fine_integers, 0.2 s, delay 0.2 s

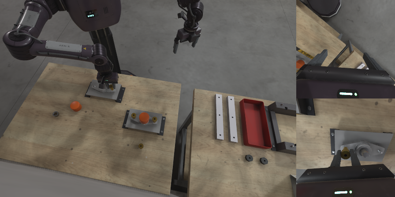R 424 -75 89, -1 1 -100, -44 -90 0, 27. L 471 374 276, 0 0 -100, 0 100 0, 110. Base. Camera 973 -83 896, -42 20 -89, 41 91 1
42389,-7512,8909,-30562,7134,217,2665,47099,37435,27618,-8,-31394,34,11000,0,0,0

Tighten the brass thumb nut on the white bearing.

42448,-7578,8955,-24944,19196,171,1498,47054,37424,27614,-4,-31405,16,11000,7,-6,-1
